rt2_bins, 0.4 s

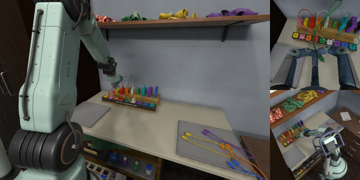R 569 148 243, 68 19 -71, -15 -91 -38, 3, tips 0 -2 132, 13 7 132, -11 6 131. Base. Camera -149 -291 551, 85 35 -40, 38 -93 0

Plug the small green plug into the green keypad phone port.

0 170 147 136 160 101 108 255 128 128 128 128 128 128 128 128 128 128 128 128
